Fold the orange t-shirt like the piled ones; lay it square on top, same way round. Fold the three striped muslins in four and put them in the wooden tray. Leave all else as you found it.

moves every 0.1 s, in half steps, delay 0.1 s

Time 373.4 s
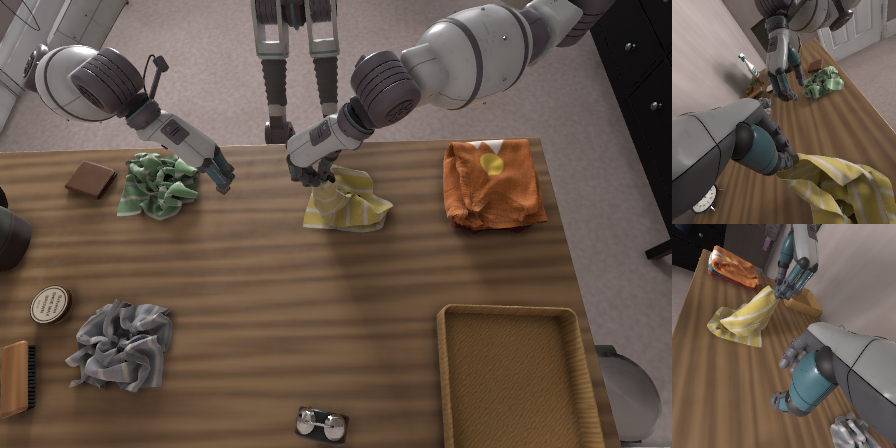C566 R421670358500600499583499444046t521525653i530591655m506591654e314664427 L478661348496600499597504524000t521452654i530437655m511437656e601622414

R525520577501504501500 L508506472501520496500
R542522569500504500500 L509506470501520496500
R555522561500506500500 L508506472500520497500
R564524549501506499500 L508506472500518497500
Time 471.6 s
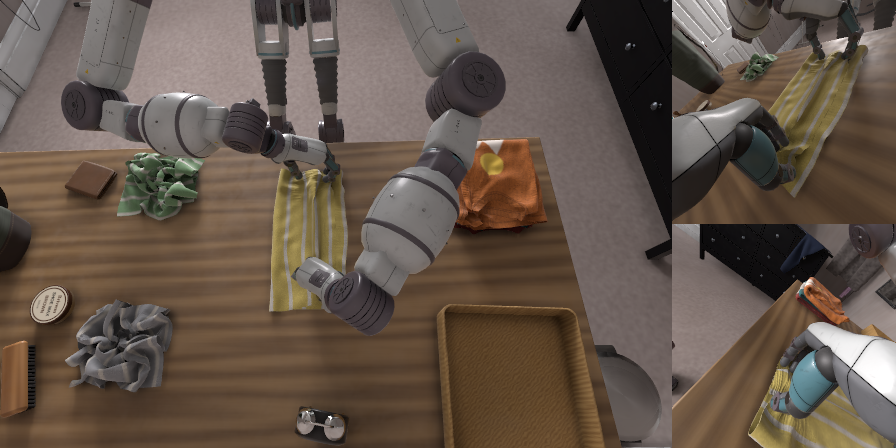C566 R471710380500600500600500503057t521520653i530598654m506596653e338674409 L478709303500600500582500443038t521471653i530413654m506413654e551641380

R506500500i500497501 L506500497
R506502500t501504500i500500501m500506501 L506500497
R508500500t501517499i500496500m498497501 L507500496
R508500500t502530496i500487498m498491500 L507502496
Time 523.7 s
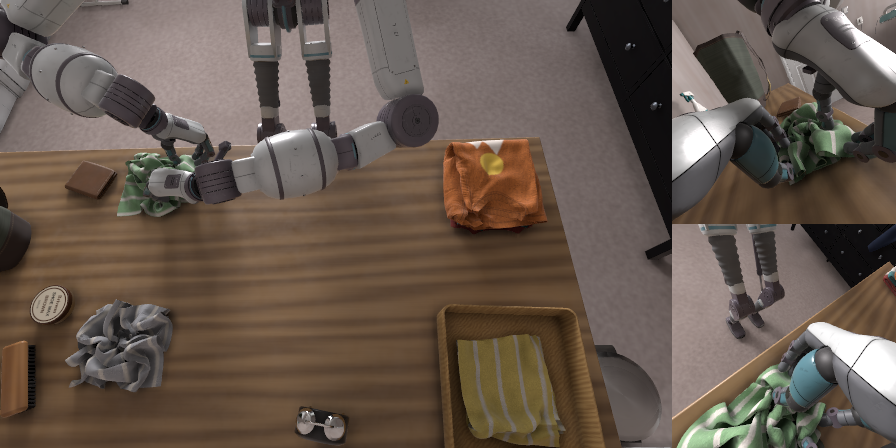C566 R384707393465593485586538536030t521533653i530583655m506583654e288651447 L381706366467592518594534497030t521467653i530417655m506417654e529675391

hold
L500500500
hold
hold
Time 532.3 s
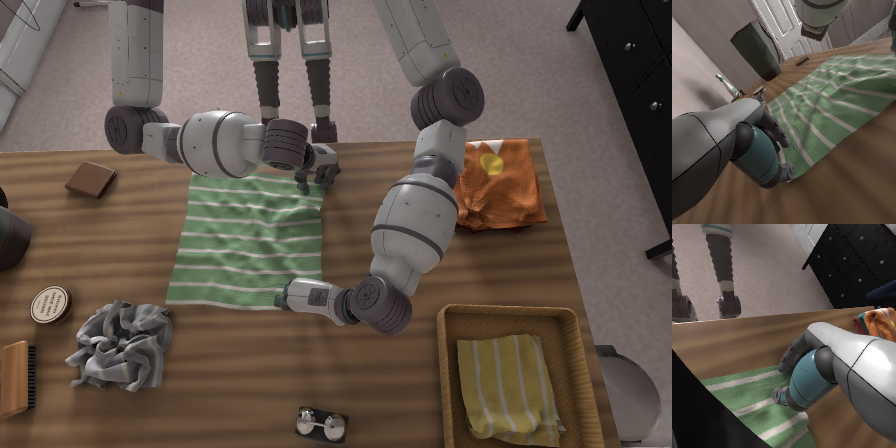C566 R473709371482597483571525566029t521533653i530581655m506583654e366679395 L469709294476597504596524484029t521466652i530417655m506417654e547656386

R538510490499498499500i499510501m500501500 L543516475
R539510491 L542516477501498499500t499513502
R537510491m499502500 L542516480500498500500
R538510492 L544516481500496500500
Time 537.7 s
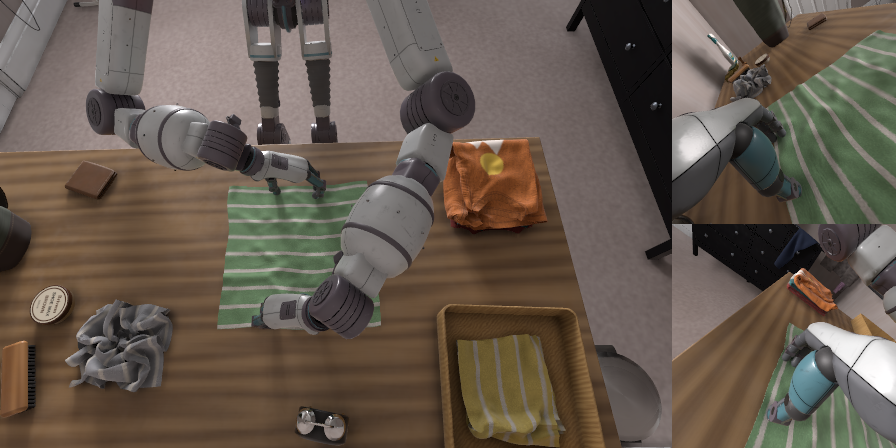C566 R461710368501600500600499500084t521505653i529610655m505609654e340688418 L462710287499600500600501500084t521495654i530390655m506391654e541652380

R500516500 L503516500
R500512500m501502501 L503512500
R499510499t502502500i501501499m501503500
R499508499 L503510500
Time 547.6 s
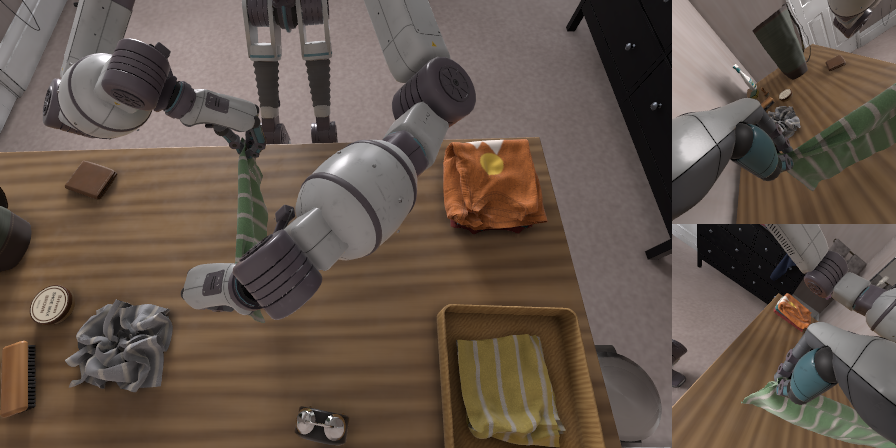C566 R441662368501600500600499500000t518543654i530559654m506560655e330669404 L442662287493600500600507500000t522455653i530436655m507438653e535635371

hold
hold
hold
hold
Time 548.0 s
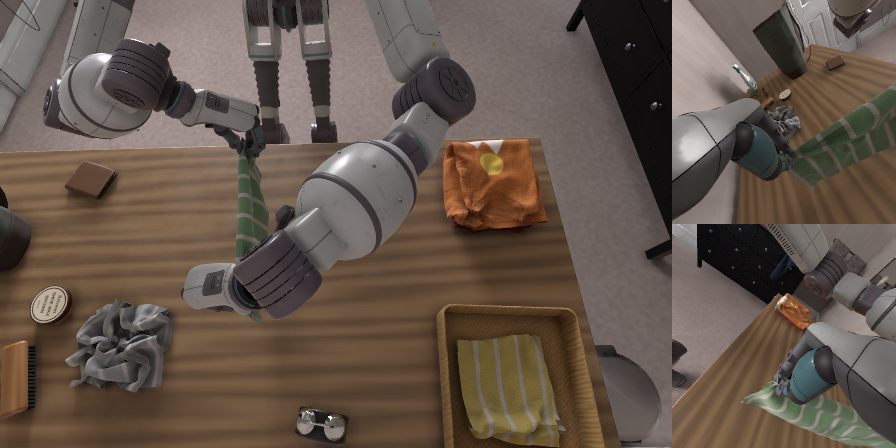C566 R441662368501600500600499500000t518543654i530559654m506560655e330669404 L442662287493600500600507500000t522455653i530436655m507438653e535635371

hold
hold
hold
hold
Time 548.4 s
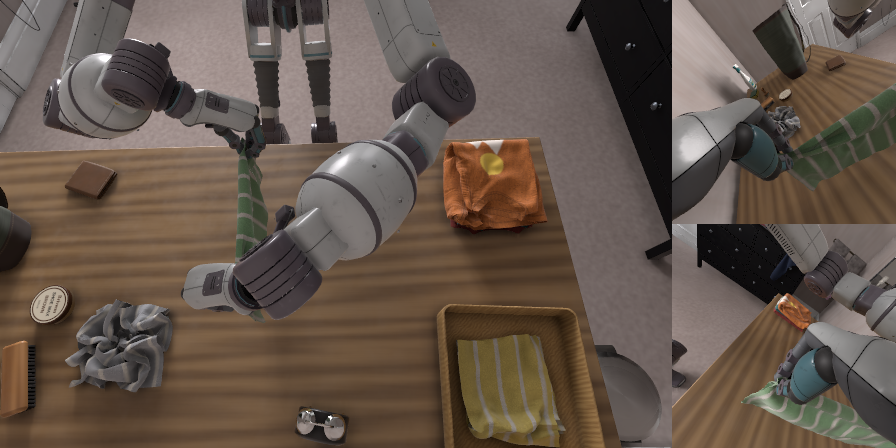C566 R441662368501600500600499500000t518543654i530559654m506560655e330669404 L442662287493600500600507500000t522455653i530436655m507438653e535635371

hold
hold
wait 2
R504506501 L504506501
R508512500500500503500 L508512500
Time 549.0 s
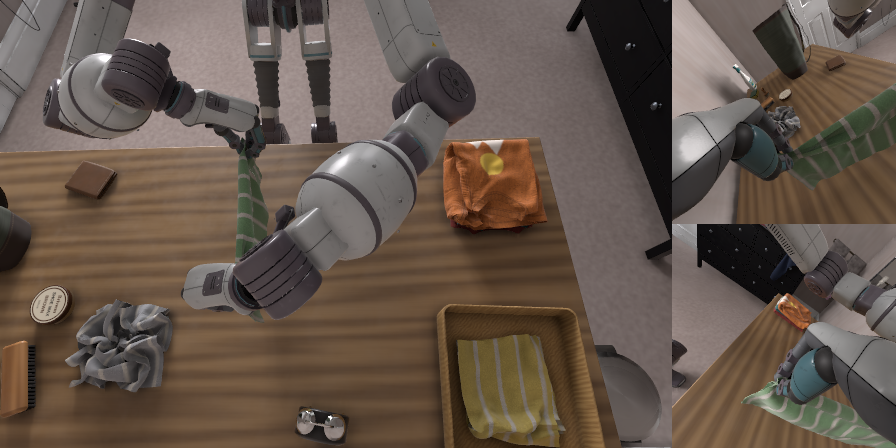C566 R441662368501600500600499500000t518543654i530559654m506560655e330669404 L442662287493600500600507500000t522455653i530436655m507438653e535635371

R517518500500500506500 L514520500500500503500
R521522498500502508500 L520522500
R527528501500502508500 L525528500500500503500
R527530501499500510500 L527528501500500503500
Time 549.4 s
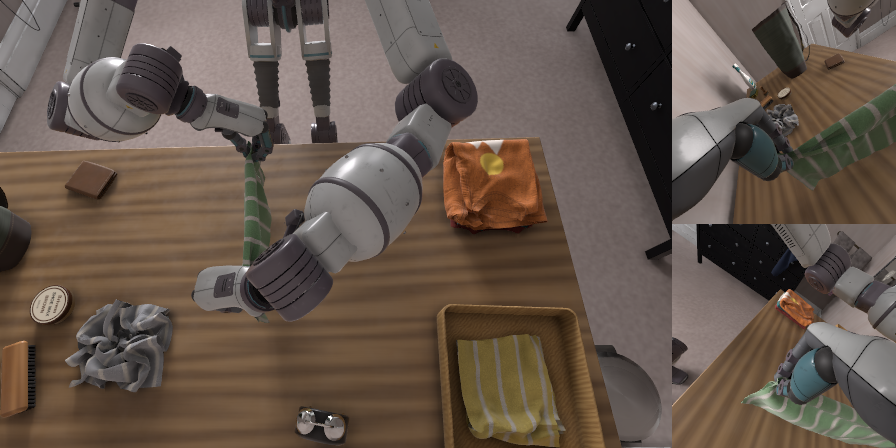C566 R445666368496600500600504499000t518543654i530559654m506560655e332669402 L445666287492600500600508500000t522455653i530436655m507438653e537637372

R530530501499500510500 L527532501500500506500
R531530500500500508500 L530530501500500506500
R533530501500500508500 L533530501500500506500
R533528501500500508500 L533530501
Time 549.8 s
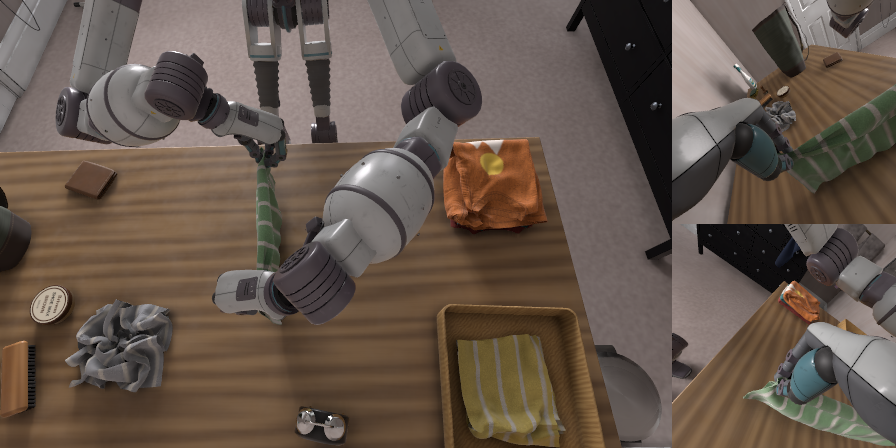C566 R450671368491600500600509499000t518543654i530559654m506560655e338670399 L449671287489599500599511500000t522455653i530436655m507438653e540641375

R533526501500500508500 L534528500500500506500e521512515
R534526500500500506500 L534526500500500506500
R534526500500500506500 L535526501500500506500
R535524501500500506500 L534524500500500506500
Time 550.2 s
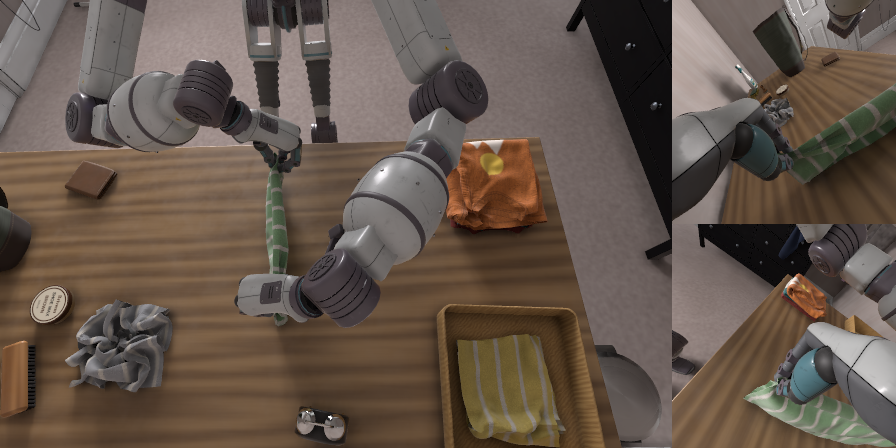C566 R456677368485599501599515500000t518543654i530559654m506560655e344672397 L456677287486599500599514500000t522455653i530436655m507438653e544644378

R535524501499500507500 L537524499500500506500
R537524499499500507500 L537524499502500507500
R537524499500500506500 L535524501500500508500
R534524500500500506500 L535524501
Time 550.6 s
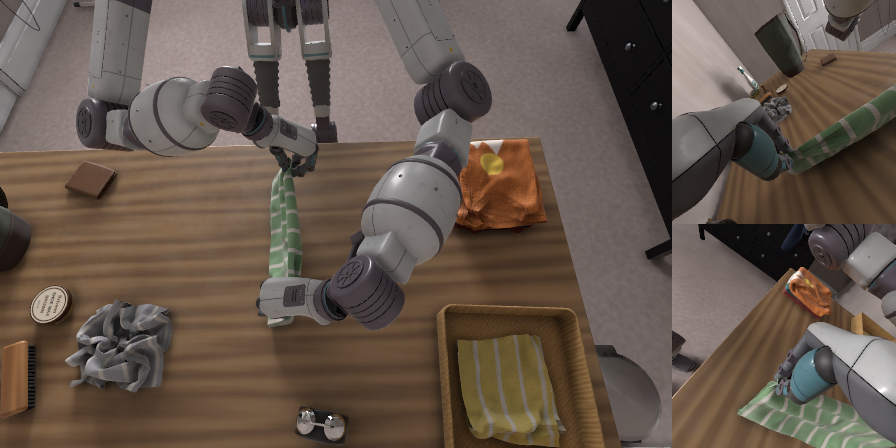C566 R464682368480598500598520499000t518543654i530559654m506560655e351673394 L464682287481598500598519500000t522455653i530436655m507438653e548648381

R535524501500500506500 L535526501500500506500
R535522501499500507500 L535522498500500506500
R535524501499500507500 L537524499500500508500
R537524499499500507500 L535524501
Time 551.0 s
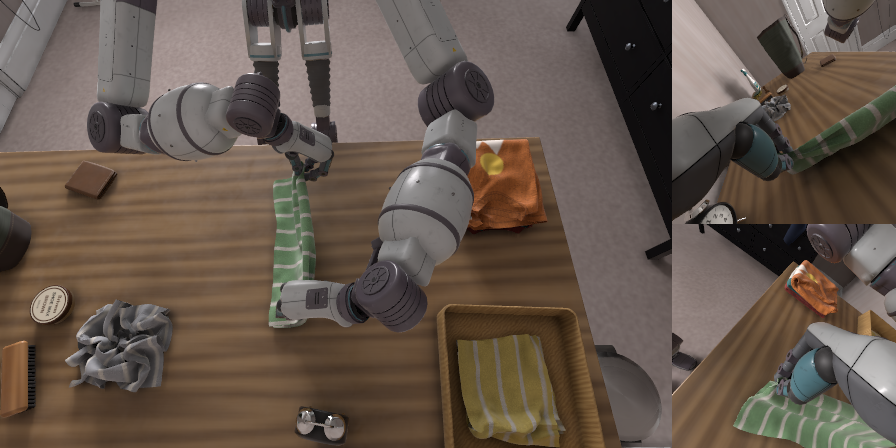C566 R471687369475597501597525500000t518543654i530559654m506560655e359673392 L471687287476597500597524500000t522455653i530436655m507438653e550651385

R537524499500500506500 L537524499499500507500
R537522499500500506500 L535524501500500506500e513506513
R535522501500500506500 L537526502502500507500e513506513
R535522501499500507500 L537522499500500508500e511506511
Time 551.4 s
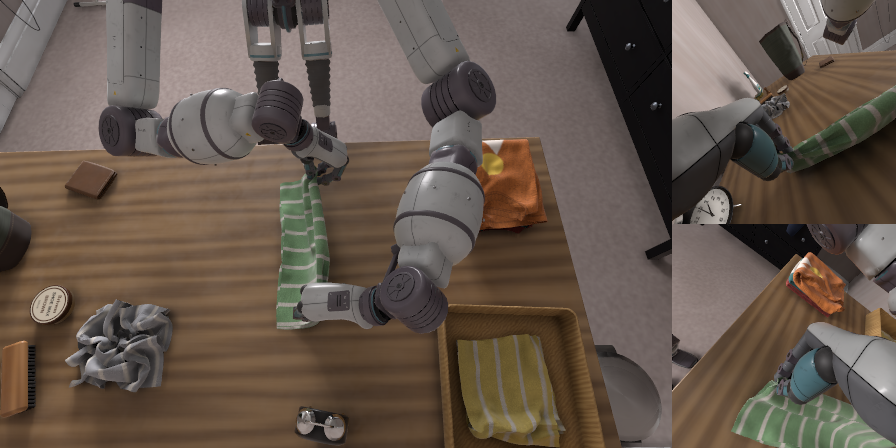C566 R478692368471596501596529499000t518543654i530559654m506560655e366674390 L478692287472596500596528500000t522455653i530436655m507438653e553653387

R535524501499500507500e531488483 L537524499500500508500
R537524499499500507500e525474474 L537524499499500507500
R537522499500500506500e527476476 L535522501500500506500
R537524499500500506500 L535524501502500507500
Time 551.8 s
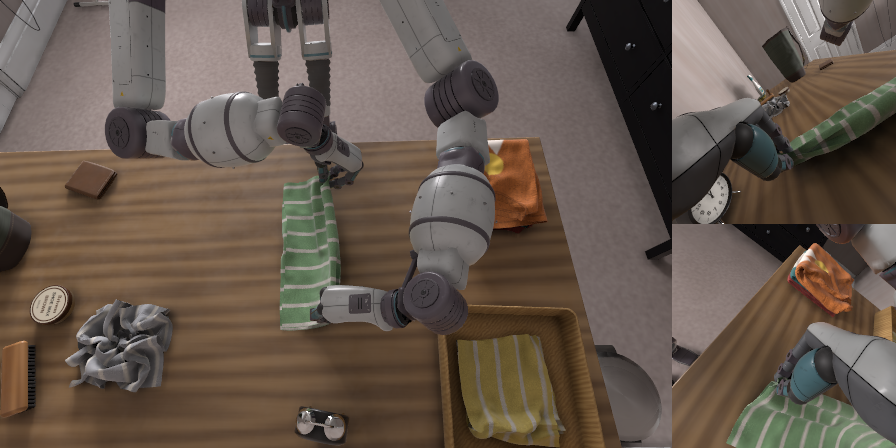C566 R485696368466594500594534499000t518543654i530559654m506560655e373671386 L485696287466594500594534500000t522455653i530436655m507438653e555655390

R535526501500500508500 L537524499500500508500
R535522498499500507500 L535524498500500508500
R533522498499500507500 L534522500499500507500
R530520501500500506500 L530520501500500506500
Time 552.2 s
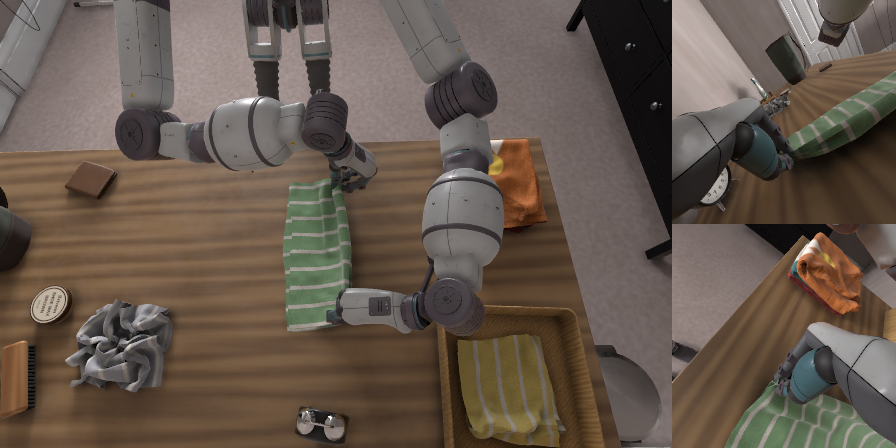C566 R492701368461592501592539499000t518543654i530559654m506560655e381670384 L492701287461592500592539500000t522455653i531436655m507438653e555657391

R523516502500500506500 L523516500500500506500
R517510500 L517512500
R508506500
hold
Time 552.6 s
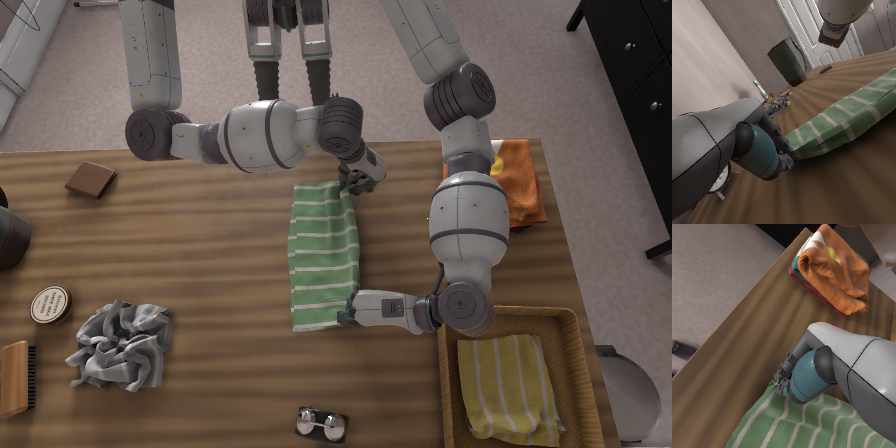C566 R496704368458591501591542499000t518543654i530559654m506560655e387670383 L496704287458591500591542500000t522454653i531436655m507438653e555658392

hold
hold
hold
Rt507536485i498481491m501491494 Lt503468486i498523489m500507495
Rt505515494i499501498m500507498 Lt501488495i499504497m499493500
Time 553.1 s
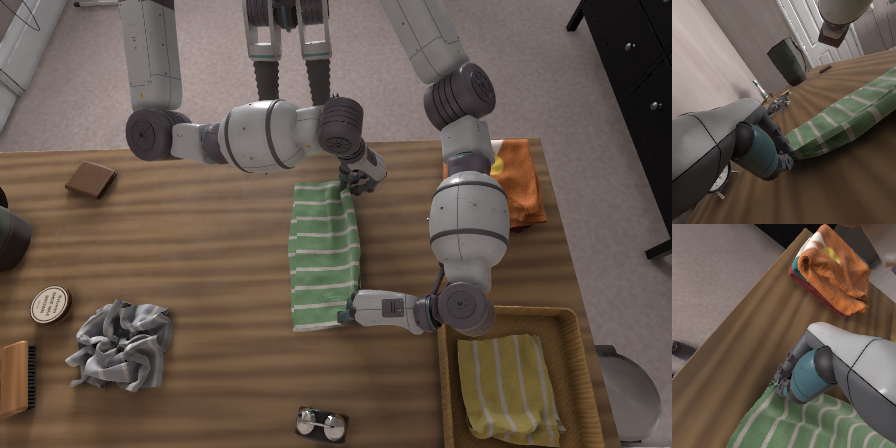C566 R496704368458591501591542499000t518543654i530559654m506560655e387670383 L496704287458591500591542500000t522454653i531436655m507438653e555658392

Rt503490499i500522501m500526502 Lt500512500i499483500m499477501
Rt503480501i500529501m500527501 Lt499521501i500478500m499474501
Rt502477501i500526500m501521500 Lt499524502i500478500m500480501
Rt500488501i500513500m500508499 Lt500512500i500487499m500492500
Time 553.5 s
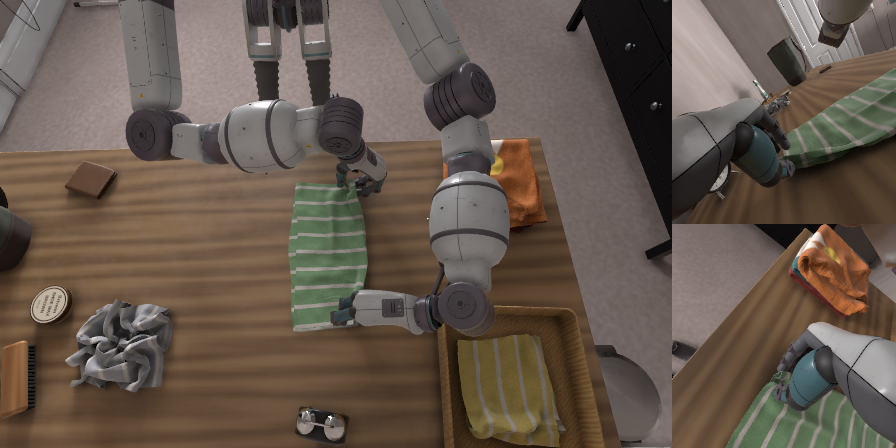C566 R496704368458591501591542499033t521532653i530583655m506586655e387670383 L496704287458591500591542500032t521468653i530418655m506414654e555658392

Rt500497500i500503500 Lt500503500i500495499
Li500499500
hold
Rt500501500
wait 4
R503498500 L503498500
R510494501 L508494500
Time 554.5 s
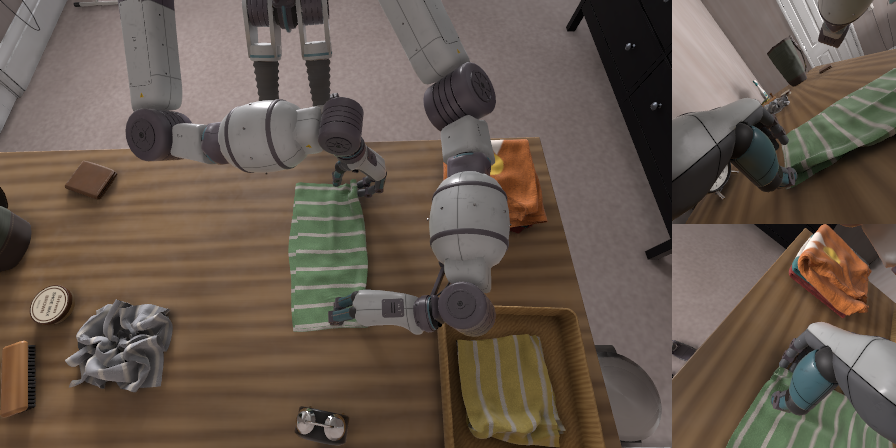C566 R496704368458591501591542499044t522526653i530590655m505591654e387670383 L496704287458591500591542500044t521475653i530410655m506410654e555658392

R518488501 L517490500
R525480500 L521484501
R527472498500502497500 L525478502500498497500
R528464500498504493500 L525470502501496496500
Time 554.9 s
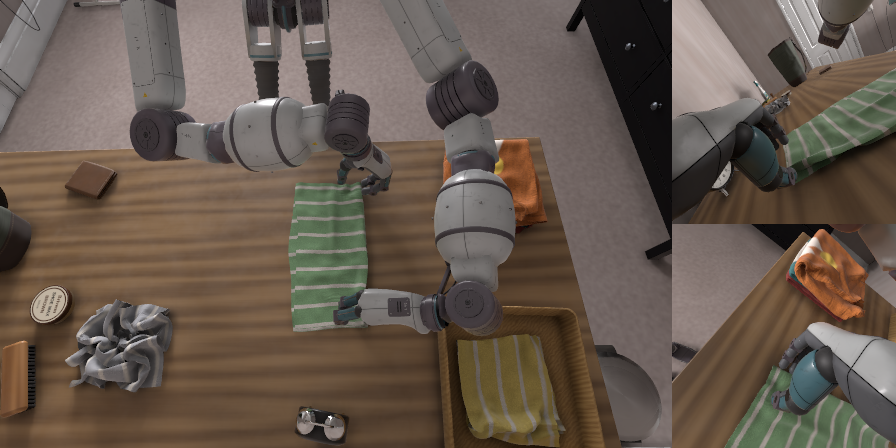C566 R500701368458591501591542499044t522526654i530590655m505591654e390669383 L499702287458591500591542500044t521475653i530410655m506410654e556657392

R525460500498506490500 L524466504500496494500
R521456498497508489500 L518464504500494492500
R511456494498512487500 L518464504501492490500e534480514
R498456490497516486500 L517462505501490490500e537478516
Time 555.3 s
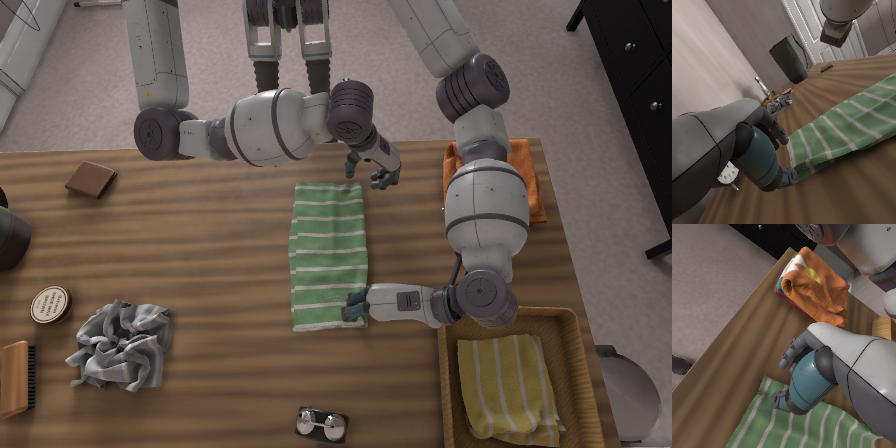C566 R505693368464593501593536494044t522526653i530590655m505591654e394668382 L504695287463593499593537504044t521475653i530410655m506410654e561655394

R483462483497522486500 L513462510501488490500
R467472479497524489500 L506464514503484489500
R459482479497526492500 L502472521503480489500
R454486481497526492500 L496478524504476490500
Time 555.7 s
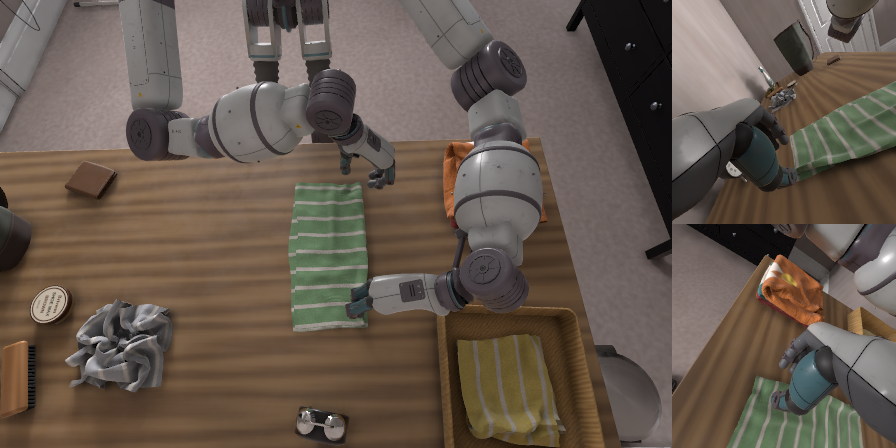C566 R501686365473596504594527480044t522526653i530590655m505591654e388668382 L506688289471596497595529513044t521475653i530410655m506410654e569651398

R456486479496526493500 L493484527503476491500
R456486479496524493500 L492482526503476491500
R456484479496524493500 L492484526503476491500
R456486479497524492500 L493484524503474494500
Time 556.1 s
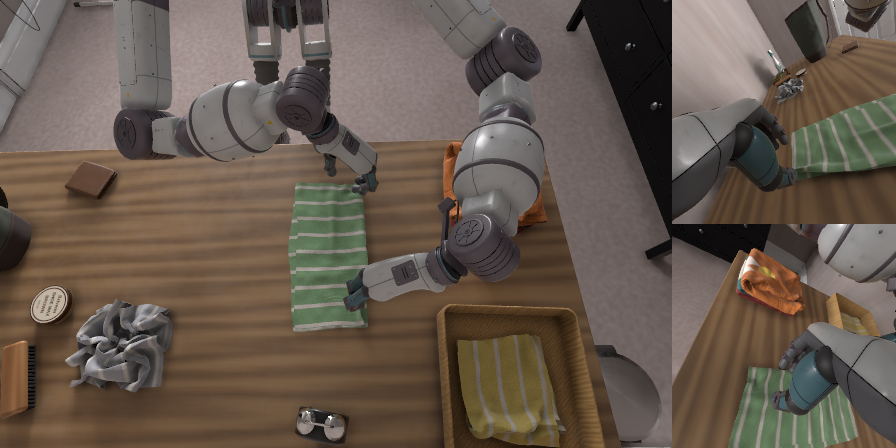C566 R493683361480598506590521463044t522526653i530590655m505591654e379671385 L506684294478597495593522530044t521475653i530410655m506410654e577650406

R454486478497526492500 L493484524503474494500
R456486479496526493500 L495484526504476493500
R456486479496526493500 L492484526503476491500
R457486481496524493500 L492484526503476491500e529476522
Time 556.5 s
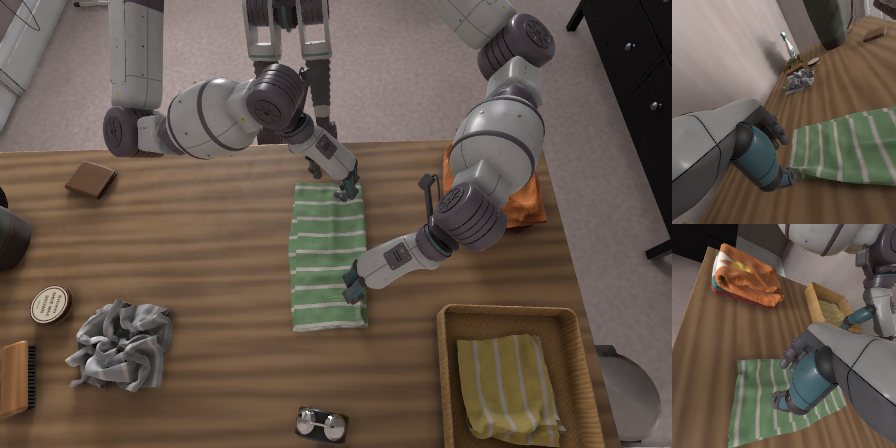C566 R484680357487599506583515447044t522526653i530590655m505591654e370673388 L505681299485599494587516546044t521475653i530410655m506410654e584647412

R457486481496524493500 L493486524503476491500
R462486482496522493500 L493484521504478493500
R467490485497518494500 L496490518503482494500
R476494488499514496500 L496490513501488496500
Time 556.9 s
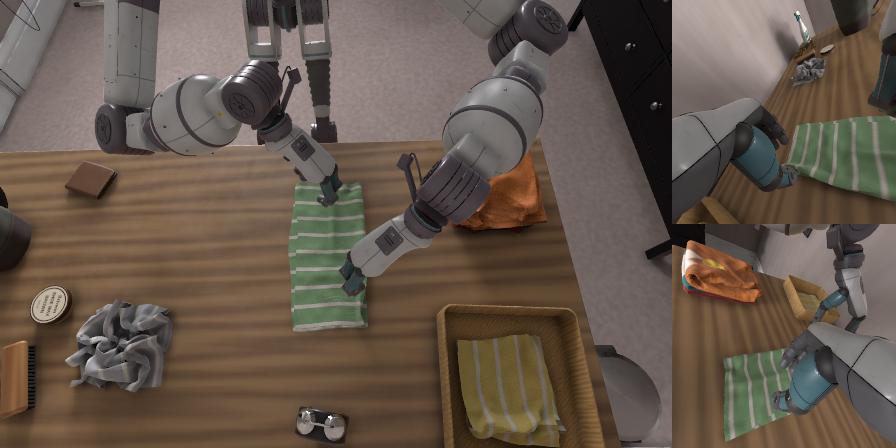C566 R476678353493600505574509434044t522526653i530590655m505591654e362674391 L504678304491599494579511560044t521475653i530410655m506410654e589643415

R484496493499510499500 L497494509501492499500
R494498497 L500496503501496499500
hold
hold
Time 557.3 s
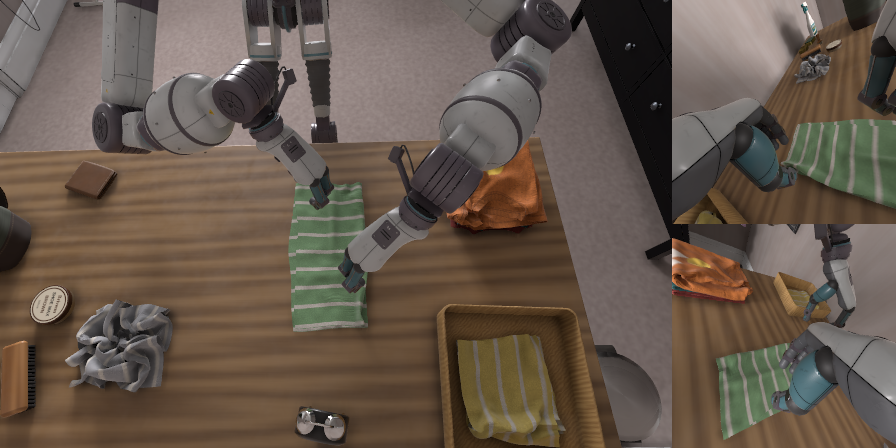C566 R473677352495600505570507429044t522526653i530590655m505591654e360675393 L503677305493600494576509564044t521475653i530410655m506410654e590642417

L500502500
hold
hold
R499504496499502499500t500497500i500503500m500503500 L499504504500498500500t500503500i500496500m500496500
R497508489499504499500t500493500i500507500m500506500 L497510509500494500500t500507500i500493500m500493500
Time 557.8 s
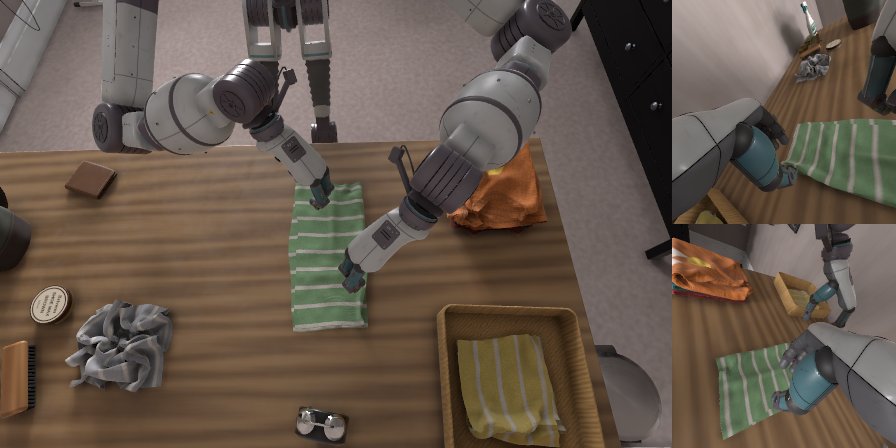C566 R473677352494600505571508430044t522526653i530590655m505591654e360675393 L503677305493600494576509564045t521475653i530410655m506410654e590642416

R494516483499506499500t500490500i500509500m500509500e490502504 L497516514503490500500t500510500i500490500m500490500
R495518479500510497500t500489500i500510500m500510500 L496520518503488500500t500511500i500490500m500490500
R494524475500512497500t500490500i500509500m500510500 L495526523503486500500t500509500i500491500m500491500
R494526472497512497500 L493528524503484500500
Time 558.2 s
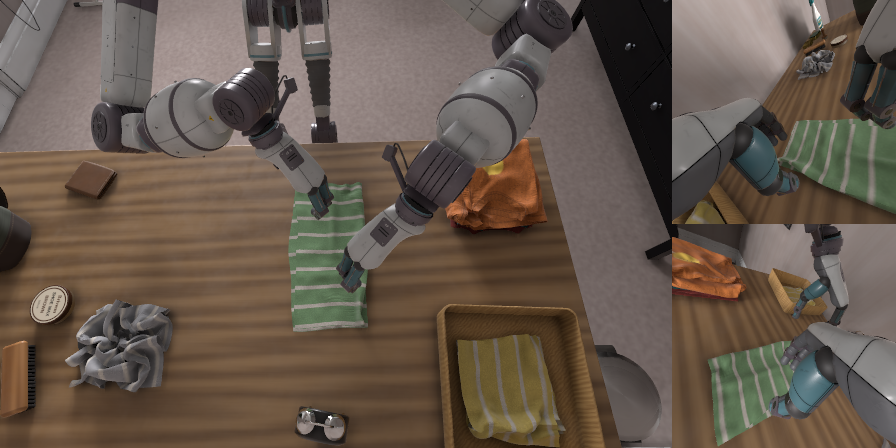C566 R473680348496600505567506426067t521514654i530601655m505602654e359676394 L503680309494600495572508569068t521486653i530398655m506398654e591642419

R492528470497512497500i500503500 L495528526504484499500
R491528472497514497500 L495528526503484497500
R492528470497514497500 L493528527503484497500
R492528470497514497500 L492528526503484500500
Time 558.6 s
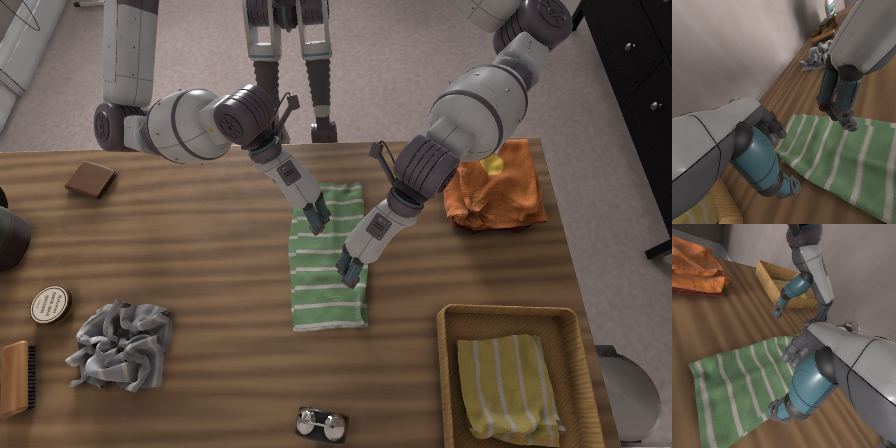C566 R471686342499600504560504420076t521510654i530606655m505607654e358678396 L502686314495600497564505577075t521490653i530394655m506394654e593644422

R494528472497514497500 L493530524503484500500
R492528470497514497500 L493528524503484500500
R492528470497512497500 L495528526504482499500
R492528470500512497500 L495528526504482499500
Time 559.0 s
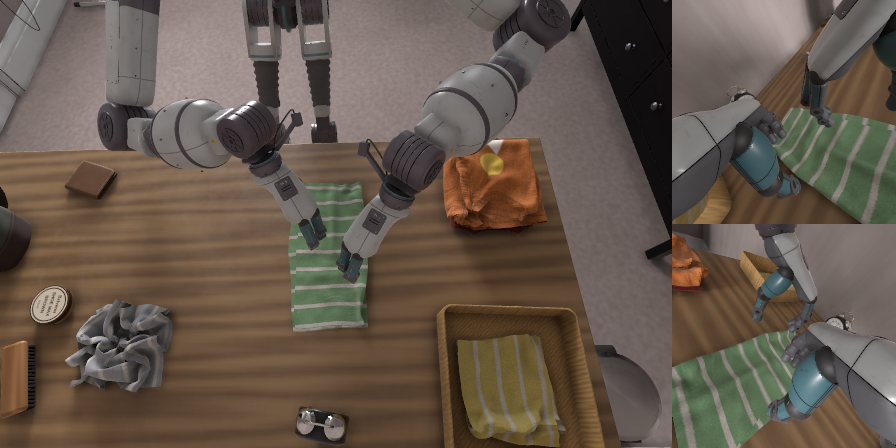C566 R470691336501600502552502415076t521510654i530606655m505607654e358681399 L500692319496600499554504584075t521490653i530394655m506394654e594646426

R494528472499514496500 L495530526503484497500
R495528473497514497500 L493530524501486499500e503506511
R495532476497512497500 L495532520501486499500
R495532479499510499500 L495534517503488500500
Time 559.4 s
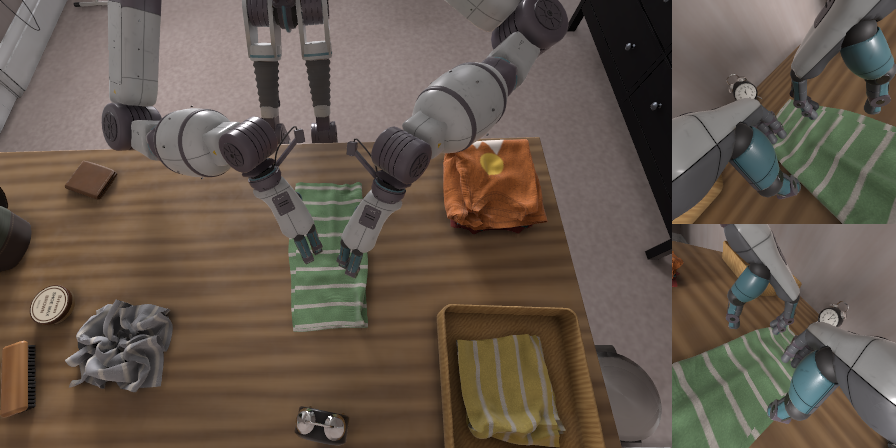C566 R469697330503600502544500410076t521510654i530606655m505607654e358683401 L499697324496600500545501590075t521490653i530394655m506394654e594648428

R497538483499510499500e500510511 L495538514503490500500
R500538489497508500500 L494536509500492500500
R501538493497506500500 L496534507499494499500
R501532496499506499500 L496532504500496500500
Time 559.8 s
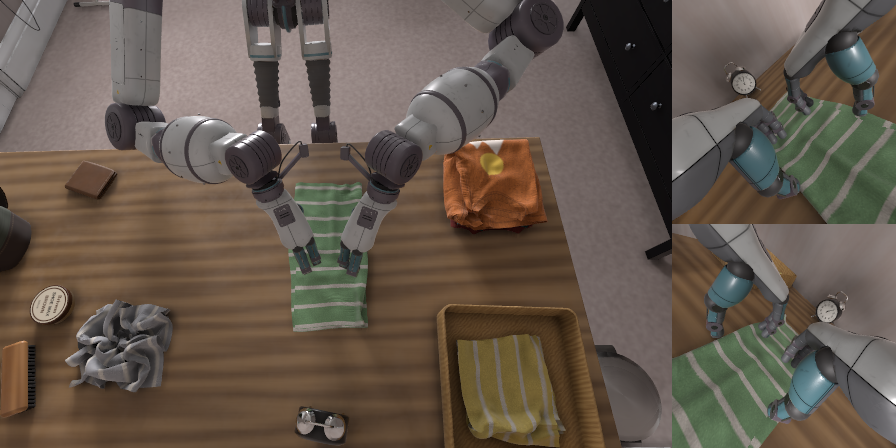C566 R468704327504600501539499408076t521510654i530606655m505607654e359685403 L498705326496600501538500592075t521490653i530394655m506394654e594651430

R501526496 L497524503499496501500
R501520499 L499518501
R501510499499502501500 L499510501
hold
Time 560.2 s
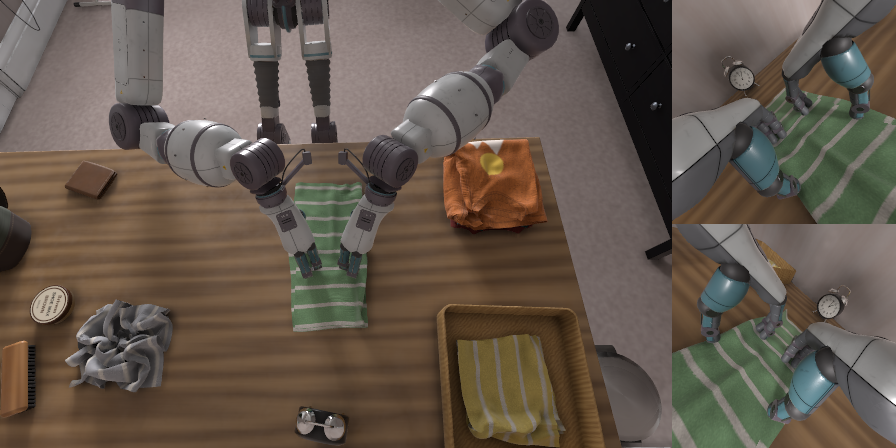C566 R469709327504600500536499407076t521510654i530606655m505607654e359688405 L498709327496600500536501593075t521490653i530394655m506394654e593653431

hold
hold
R500502500
R500504500 L500504500
R500508500 L500506500
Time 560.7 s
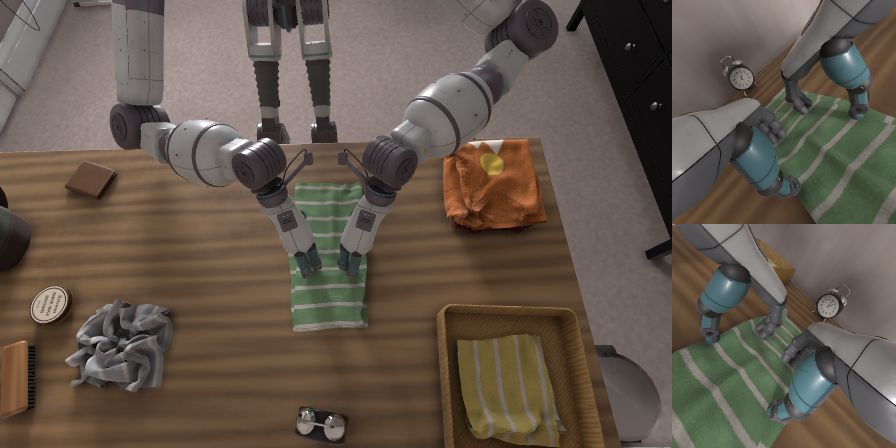C566 R469709326504600500536498407076t521510654i530606655m505607654e360688405 L498709327496600500536501593075t521490653i530394655m506394654e593654431

R500508500 L500508500
R500510500 L500508500
hold
R500508500
Rm501499500 Lt501501500
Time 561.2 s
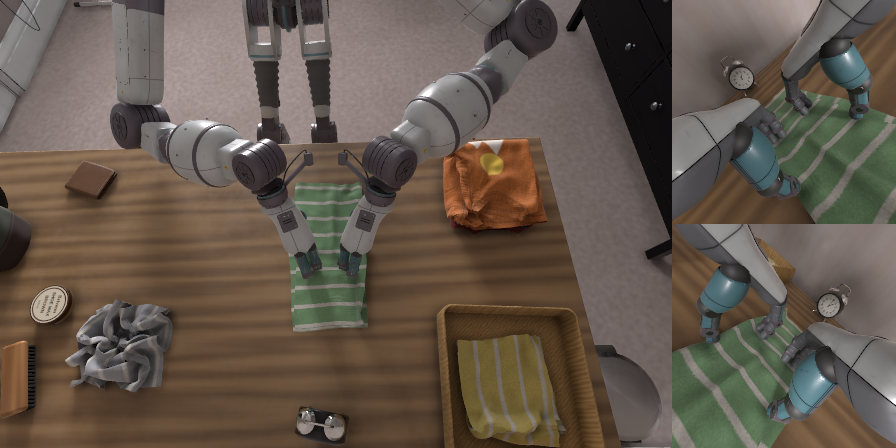C566 R469710326504600500536499407076t521510653i530606655m505607654e360688406 L498710327496600500536501593076t521490653i530394655m506394654e592654431

hold
Rt500500499
Lm500499501
Rt500501500i500499500m500498500 Lt500498500i500502500m500501501
Rt500505501i500496500m500495501 Lt500495500i500505500m500505500
R500508500501500499500t500507501 Lm500505500
R500508497t500506500i500496500m500495500 L501506499t500495500i500505500m500505500
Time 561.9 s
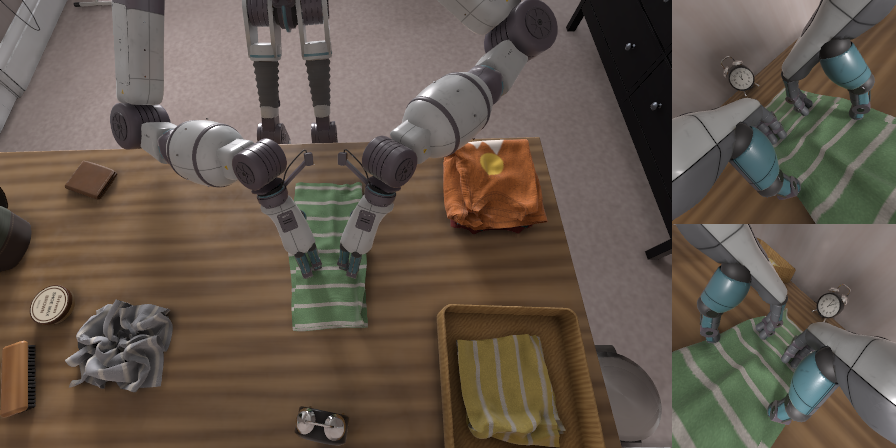C566 R469710327504600500536498407075t521510653i530605655m506606654e360688406 L498710327496600500536502593075t521490653i530395655m506394654e593654431

R500508494i500495500m500495500 L501506496t500495500i500505500m500505500
R500508492t500504500i500495500m500495500 L501506493t500495500i500505500m500505500
Rt500504500i500495500m499495500 L501508493t500495500i500505500m500505500
R498506493t500504500i500495500m499495500 L501508493i500505500m500505500
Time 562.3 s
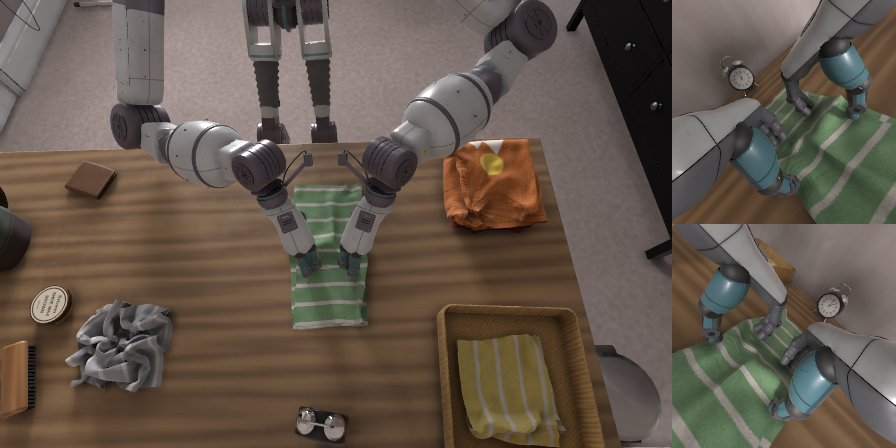C566 R469710326504600500536499407064t521515653i530598655m506600655e360688405 L498710326496600500536501593064t521486653i530401655m506401654e592654431

R498506493t500505500i500495500m500495500 L501506493t500495500i500505500m500505500
R498508490i500494500m500495500 L501506493t500495500i500505500m500505500
R498508490t500505500i500494500m500495500 L501506493t500495500i500505500m500505500
Ri500494500m499495500 L501508493t500495500i500505500m500505500
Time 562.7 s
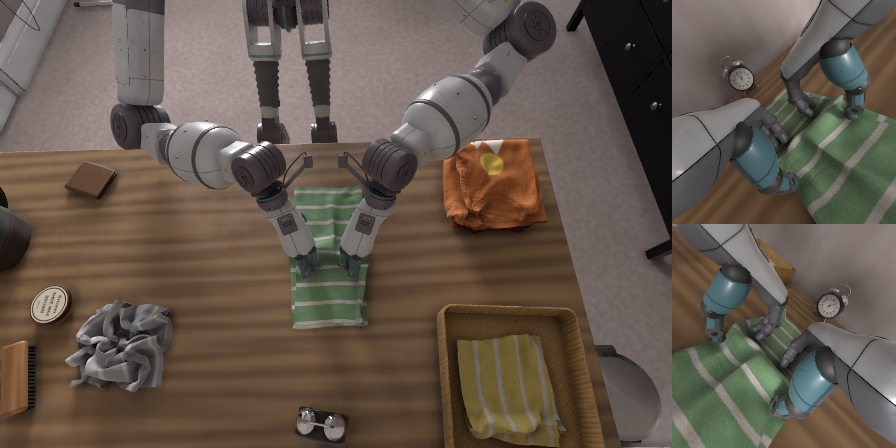C566 R469710325504600500536499407055t521518653i530592655m506595655e360688405 L497710325496600500536501593055t521482653i530407655m506406654e592654430

R498508493t500505500i500494500m499495500 L503508491t500495500i500506500m500505500
R498508493t500505500i500494500m500495500 Lt500495500i500506500m500505500
R498508490t500505500i500494500m500495500 L503508494t500495500i499506500m499505500
R498508490t500506500i500494500m500495500 L501508493t500495500i499506500m499505500
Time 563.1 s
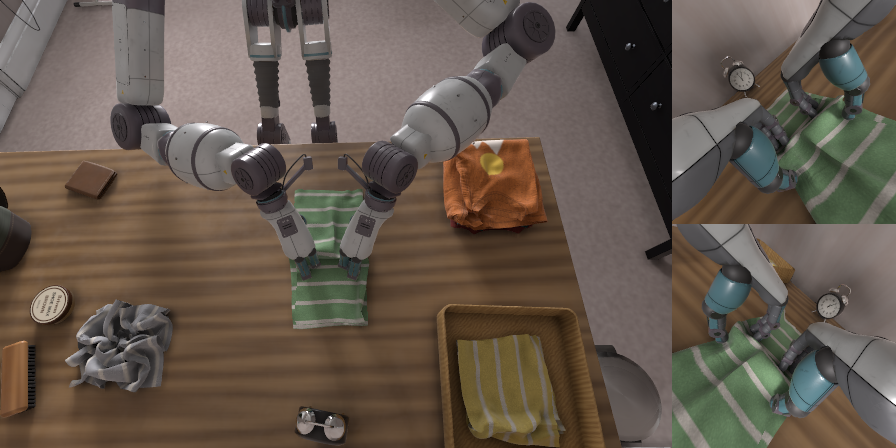C566 R469710324504600500536499407046t522521653i530584655m506590654e361687404 L497710324496600500536501593046t521478653i530412655m506411654e591655430

R498508490t500506500i500494500m500495500 L503508491t500495500i500507500m500505500
Rt500506500i500494500m500495500 L503508491t500495500i500507500m500505500
R498508493t500507500i500493500m500495500 L503508494t500494500i500507499m500505500
R500508492t500507499i500493499m500495500 L503508494t500494500i500508499m500505500
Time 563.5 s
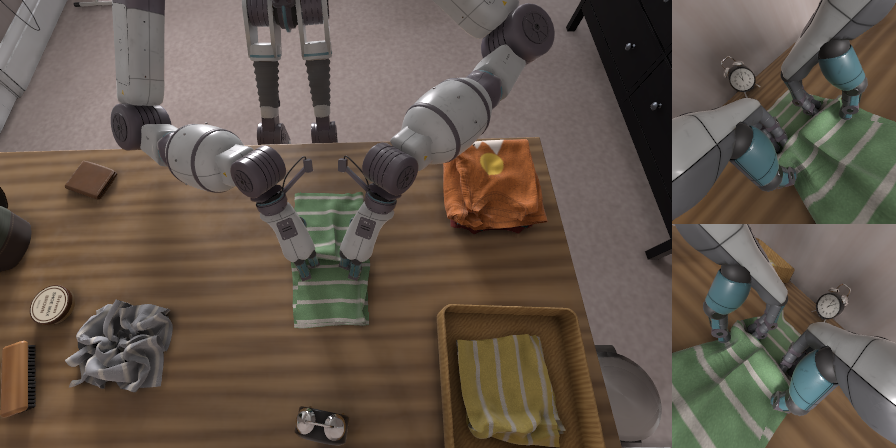C566 R469710323504600501536499407036t522525654i530578655m506585654e361687404 L497710322496600500536502593036t521474653i530418655m506417654e591655429

R498508490t500507499i500493499m500495500 L503508494t500494500i500507500m500505500
R498508490t500506500i500494500m500495500 L503508491t500494500i500505500m500505500
R497508492t500505500i500495500m500496500 L503508491t500493500i500506500m500505500
R497508492t500505500i500494500m500496500 L503508491t500493500i500507500m500505500
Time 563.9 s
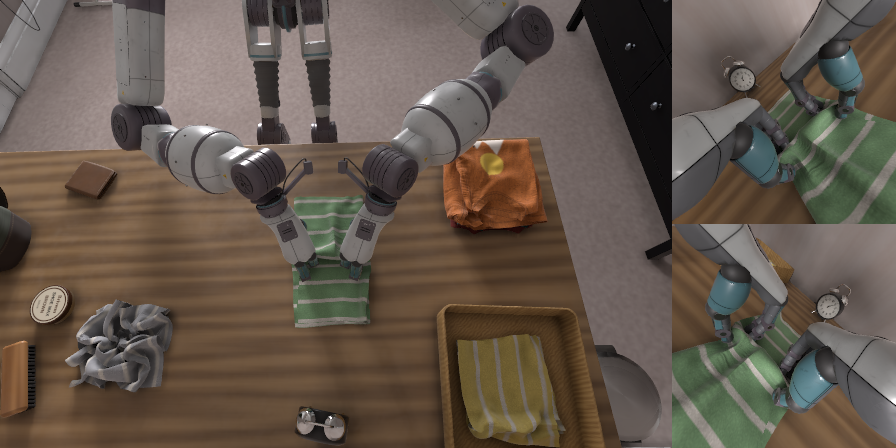C566 R469710321504600500536499407021t522532653i530569655m506578654e362687403 L497710321496600500536501593022t521468654i530427655m506423655e590655428

R497508492t499506500i500494499m500496500 L501508493t500493500i500507500m500505500
R497508492t499506500i500494499m499496500 L501508493t500493499i500507499m500505499
R497508492t499506500m499496500 L503508491t500493500i500507499m500505500
R497508492t500507499m500496500 Lt500493500m500505500
